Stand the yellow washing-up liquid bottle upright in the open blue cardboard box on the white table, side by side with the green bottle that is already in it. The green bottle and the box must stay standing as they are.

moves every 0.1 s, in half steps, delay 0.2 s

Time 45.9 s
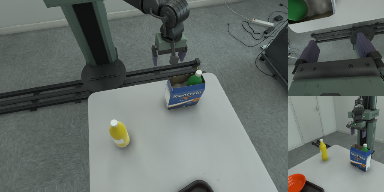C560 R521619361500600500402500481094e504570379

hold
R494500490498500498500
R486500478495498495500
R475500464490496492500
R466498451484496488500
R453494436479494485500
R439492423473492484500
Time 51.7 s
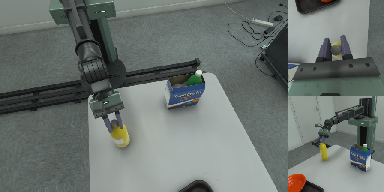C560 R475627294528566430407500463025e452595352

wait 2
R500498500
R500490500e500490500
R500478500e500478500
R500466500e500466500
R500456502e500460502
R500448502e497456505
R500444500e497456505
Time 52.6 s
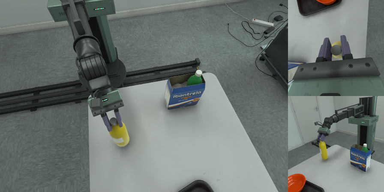C560 R475620294528565430407500463025e452588352

R500446500e497458503
R500446502e497458503
R500448502e500458502
R500450500e500458500
R500448500e500458500
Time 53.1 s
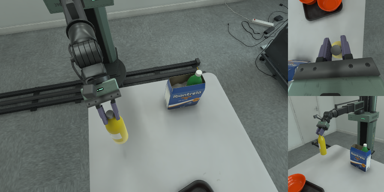C560 R475607294528564429407500463025e452576352

R500448500e500458502
R500450500e500458500
R500448500e500458502
R500448502e498458502
R500450502e500458502
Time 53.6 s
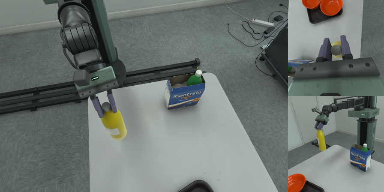C560 R475596294528564429407500463025e452566352

R500450500e500458500
R500448500e500458502
R500450500e498458502
R500458500e500458498
R500468500e501464496
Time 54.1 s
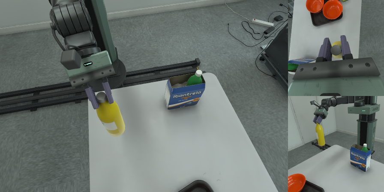C560 R475583294528564429407500463025e452553352

R500482502e500482498
hold
hold
R508500508
R521500517500498500500
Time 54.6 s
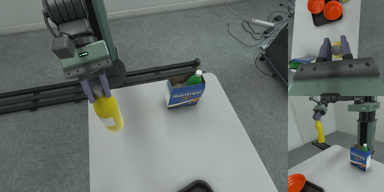C560 R475578294528566430407500463025e452546352

R533500526500494500500
R542500532500492500500
R552500540500492500500
R563500549500490500500
R570500555500488500500
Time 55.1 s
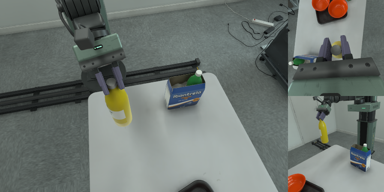C560 R484578301531566431409500459025e457546356

R572500555500490500500
R573500557500490500500
R573500557500488498500
R573500557500488498500
R574500556500488500500
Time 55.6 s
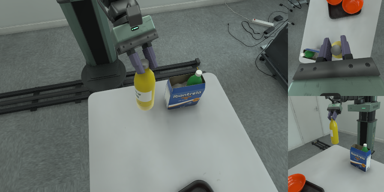C560 R503578316537566435413500450025e471546368

R574500556500488500500
R572500555500488500500
R566500552500490500500
R561500549500490500500
R552500540500492500500
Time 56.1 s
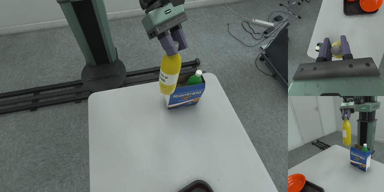C560 R524578331545566439419500441025e485546379

R544500534
R535500528500498500500
R528498523
R518498512
R509500506
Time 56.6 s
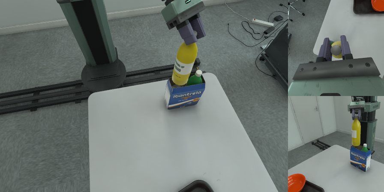C560 R537578341547566441422500437025e496546387

R503500505
hold
hold
hold
R502500498
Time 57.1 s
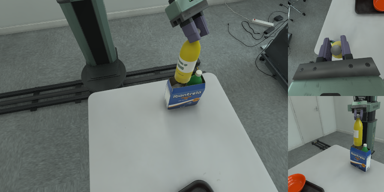C560 R539578343547566441422500437025e498546389

R505500497
hold
hold
hold
R500504502
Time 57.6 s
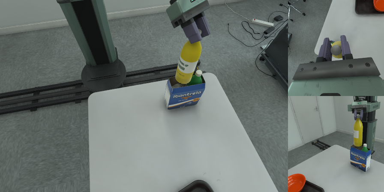C560 R539578342547566442422500437025e498546388

R500516500e500518502
R500532500e500532500
R500546500e500540498
R500554502e503544497
R498552502e500544498
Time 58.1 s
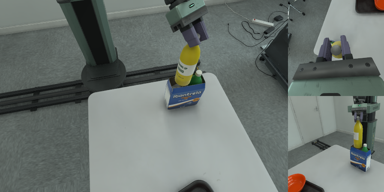C560 R539583342547566442422500437025e498549388

R498550500e500542498
R500544500e500542500
R500530500e497536503
hold
hold
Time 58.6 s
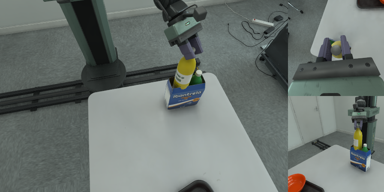C560 R539596342547566442422500437025e499562388

hold
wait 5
R500500502
R500502502
hold
R500502500
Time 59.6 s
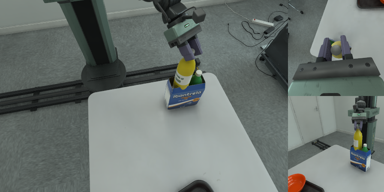C560 R539596342547566441422500437025e498564388

R500502500
R500504500
R500504500
R500504500
R500504502
R500506502e498508502
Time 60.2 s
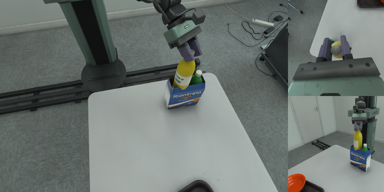C560 R539597342547566442422500437025e498565388

R500506500e500508500
R500508500e500508500
R502512498e500508500
R502512498e500510498
R502508500e500508498
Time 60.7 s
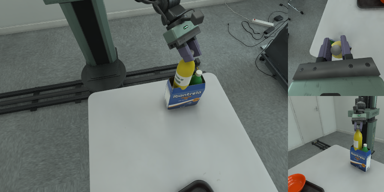C560 R539598343548565441422500437025e498566389

R502508500e500508498
R502508500e500508498
R500508498e500508498
R500508498e500510498
R502510500e500510498
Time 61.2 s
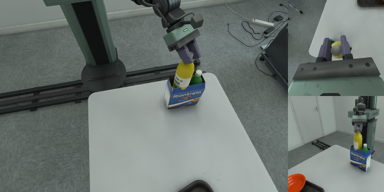C560 R539600342547566441422500437025e498568389

R502510500e500510500
R500510500e500510498
R500510500e500510498
R500510500e500510498
R502516498e500512500
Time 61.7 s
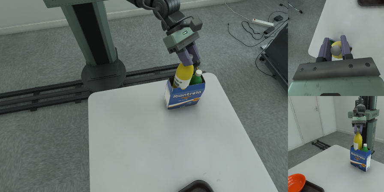C560 R539603342547565441422500437025e498571389

R502516498e502512498
R502512500e500512498
R500510500e500510500
R500512500e500512500
R500512500e500512500
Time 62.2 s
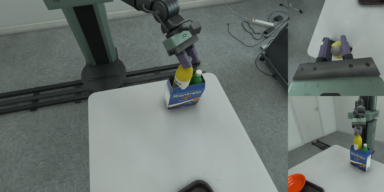C560 R539605342547566441422500437025e498573388

R502512500e500512500
R502510500e500512500
R500512502e500512502
R500514500e498512500
R500512500e500512500
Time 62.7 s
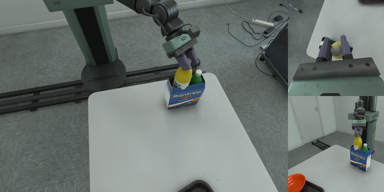C560 R539608342547566441422500437025e498577389

R500510500e500512500
R500512502e500512502
R500512502e500512502
R500512502e500512500
R502512500e500512500
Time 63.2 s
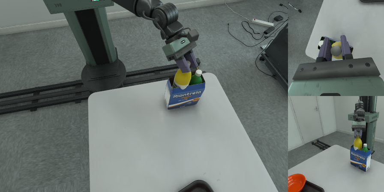C560 R539611342547566441422500437025e498579388

R502512502e500512500
R502512502e500512500
R502514500e500512500
R500514500e500512500
R500512500e500512500
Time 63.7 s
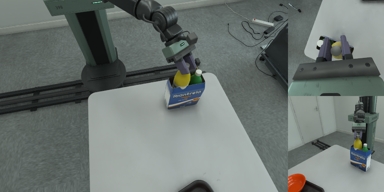C560 R539614342547565441422500437025e498582389

R502512500e500512500
R502510502e500512500
R502512500e500512500
R500512500e500512500
R500512500e500512500
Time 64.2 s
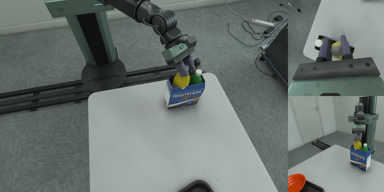C560 R539617342547566441422500437025e498585388

R502512500e500510500
R502512500e502510500
R502512500e500510500
R502510500e500510500
R502510500e500510500
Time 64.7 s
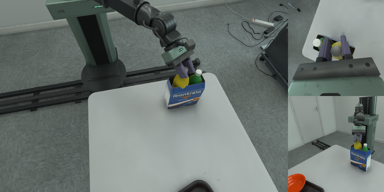C560 R539620342547566441422500437025e498588388

R502510500e500510500
R502510500e500510498
R502508500e500508500
R502508500e500508498
R502508500e500508498
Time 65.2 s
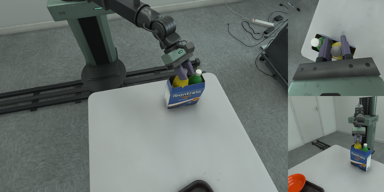C560 R539622342547566441422500437025e498590389

R500508500e500508498
R500508500e500508498
R502508498e500508498
R502506498e502508498
R502506498e500506500
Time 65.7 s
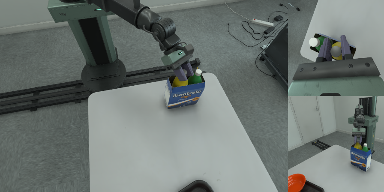C560 R539624342547566441422500437025e498592389

R500506500e500506500
R500506500e500506500
Re500506500
R502504500
hold
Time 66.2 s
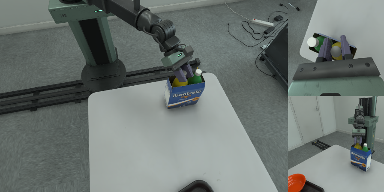C560 R539626342547566441422500437025e498594388

R500504500
hold
R500502500
hold
hold
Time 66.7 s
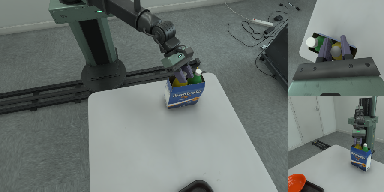C560 R539627342547566442422500437025e498594388

R500502500
hold
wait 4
R500504502
hold
R500504500
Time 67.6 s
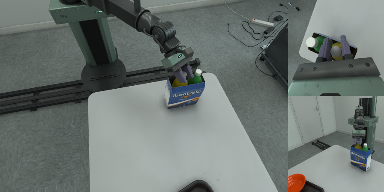C560 R539627342547566441422500437025e498595388

hold
hold
R500500500
hold
hold
hold
R500500500500500500523
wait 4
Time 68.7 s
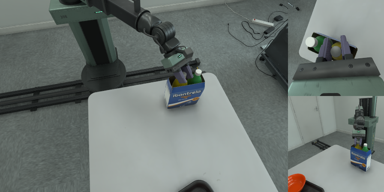C560 R539627342547566441422500437025e498595388

hold
hold
R497500505
R489500514
R480498524
R472498533
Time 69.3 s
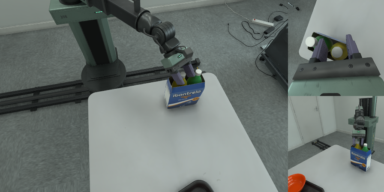C560 R539627343547566441422500437048e498595389

R466498544498498498500
R458496552
R452496559498500500500
R449496562498500500500
R449496562498498498500
